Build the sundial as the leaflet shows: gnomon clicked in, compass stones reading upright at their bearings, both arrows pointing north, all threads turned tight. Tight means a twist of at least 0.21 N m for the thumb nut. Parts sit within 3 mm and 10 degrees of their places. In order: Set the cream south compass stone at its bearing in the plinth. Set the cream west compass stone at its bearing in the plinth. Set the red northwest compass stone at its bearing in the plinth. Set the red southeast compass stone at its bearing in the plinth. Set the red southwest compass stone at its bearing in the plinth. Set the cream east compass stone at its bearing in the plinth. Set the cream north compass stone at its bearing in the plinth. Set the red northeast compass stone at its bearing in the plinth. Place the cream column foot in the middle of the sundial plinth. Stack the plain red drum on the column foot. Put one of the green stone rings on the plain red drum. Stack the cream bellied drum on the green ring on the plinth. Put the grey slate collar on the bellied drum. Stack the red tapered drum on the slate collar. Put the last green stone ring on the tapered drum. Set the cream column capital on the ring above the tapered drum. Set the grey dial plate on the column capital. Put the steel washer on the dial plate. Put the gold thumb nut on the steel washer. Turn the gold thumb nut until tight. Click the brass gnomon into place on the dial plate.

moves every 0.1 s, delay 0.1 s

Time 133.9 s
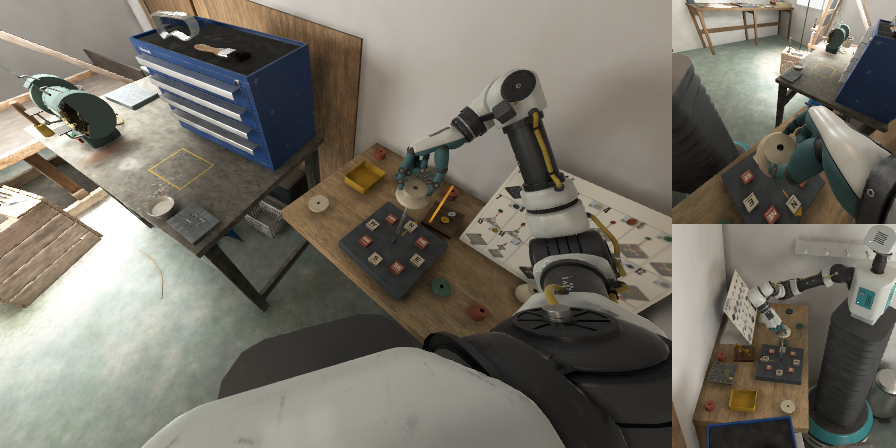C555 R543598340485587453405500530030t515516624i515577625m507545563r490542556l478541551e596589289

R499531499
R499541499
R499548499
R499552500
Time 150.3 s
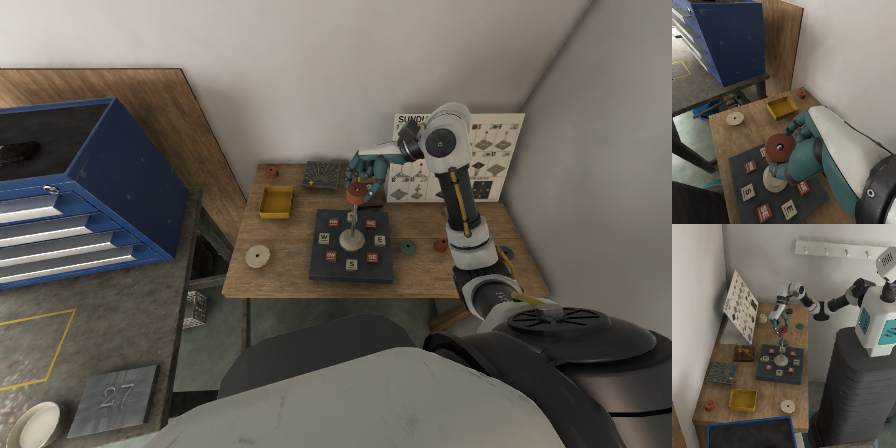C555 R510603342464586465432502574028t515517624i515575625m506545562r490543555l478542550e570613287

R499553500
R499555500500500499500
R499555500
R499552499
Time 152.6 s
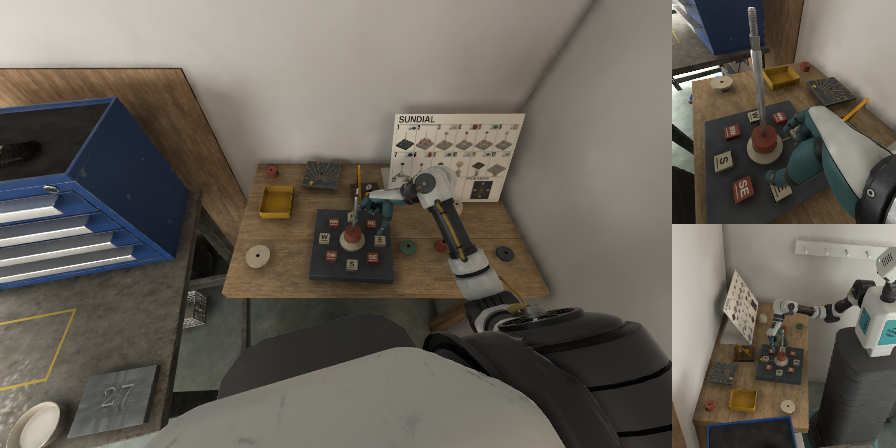C555 R524640345467587463428502569047t515504625i515589625m506543571r490541561l478540556e575619272

R562505477500483501500m500501502l500500502
R561509474500482501500r500500502l500500501
R559511473500481500500
R560511473500480500500r500499501
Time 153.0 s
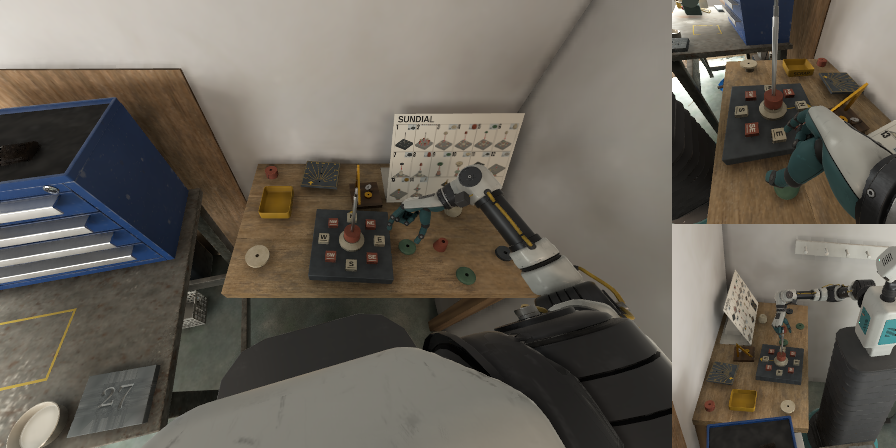C555 R552643335477587456412501548047t515504625i515589625m506544574r490541565l479539559e602597268

R560511473500480500500r500499501
R560512473500481501500
R559513472500482501500
R557513473500484500500
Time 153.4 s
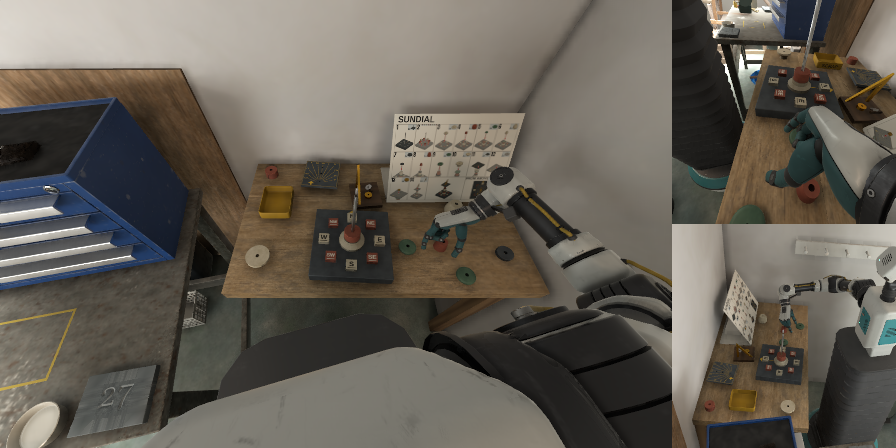C555 R574648325487587452404500527047t515504625i515589625m506544574r490540566l479539559e607589267

R549516477500488500500
R539518481499491500500
R524518488
R512515493500498499500
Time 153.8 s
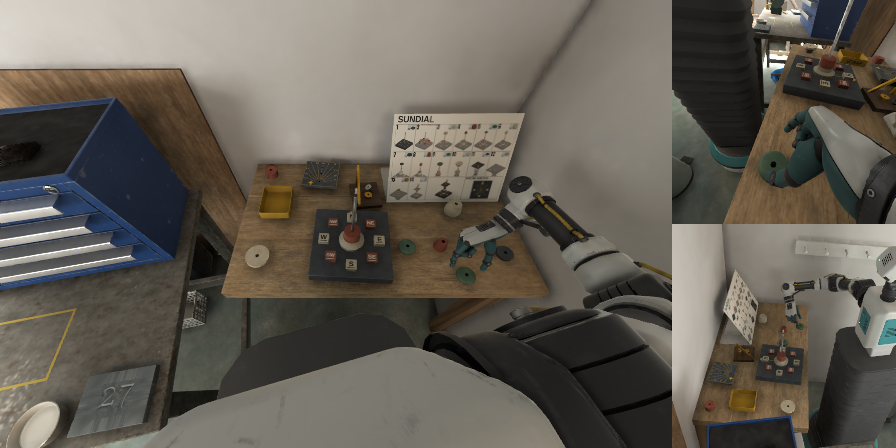C555 R594656316494586450401499511047t515504625i515589625m506544574r490540566l479539559e607589267

R504509497
R500502499
hold
hold
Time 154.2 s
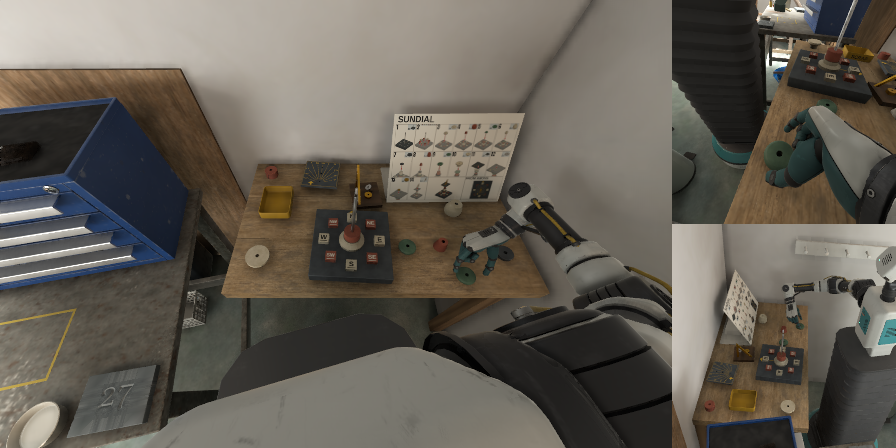C555 R596659315494587451401500511047t515504625i515589625m506544574r490540566l479539559e607591267

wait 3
R499506499
R499513499
R499517499
R499514500
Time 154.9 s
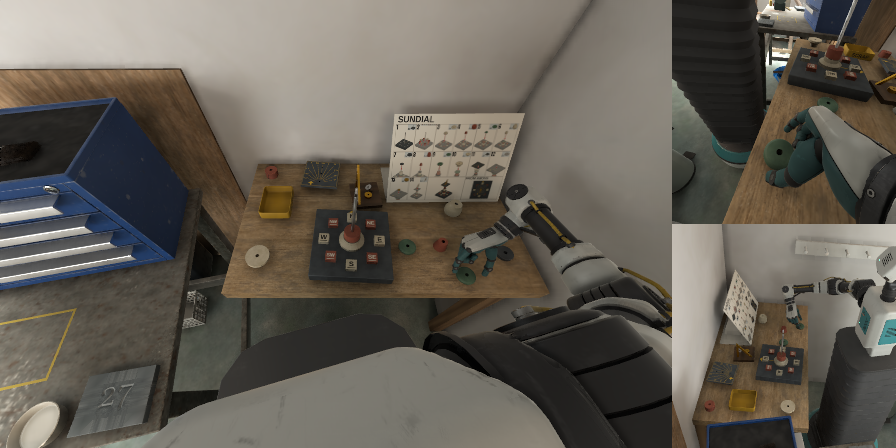C555 R596661315494587451401500511047t515504625i515589625m506544574r490540566l479539559e605593268

R498508500
hold
Rt500501500
hold
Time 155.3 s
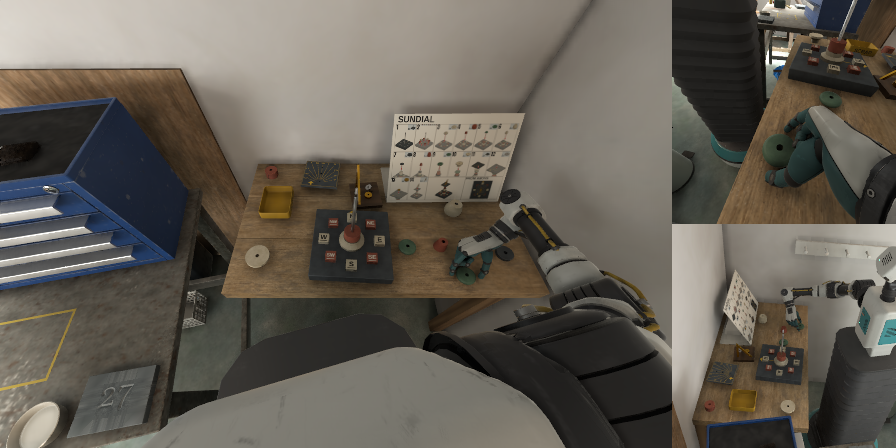C555 R596665316495587451401500511048t515504625i515589625m506544574r490540566l479539559e602596269

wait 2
Rt499504500i500496500
hold
Ri500496500
Rt500504500i501495500
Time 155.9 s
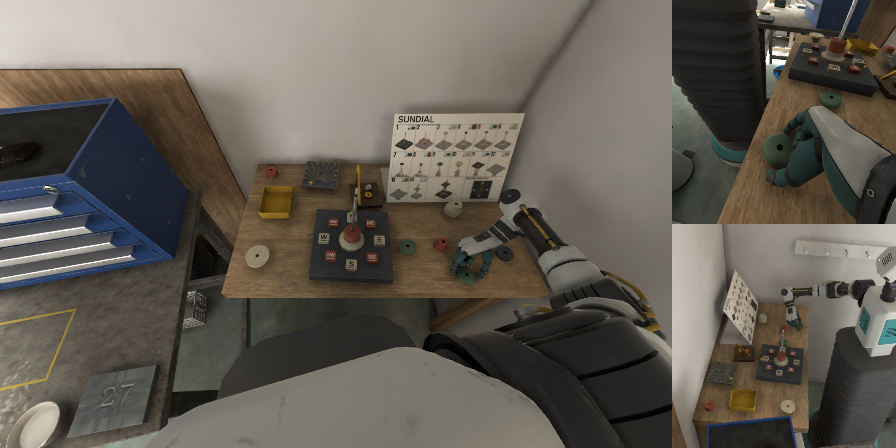C555 R596665316495587451401500511044t515506625i515586625m506544574r490540566l479539559e602596269

hold
Ri500495500
Rt499504500i499495500
Ri500495500
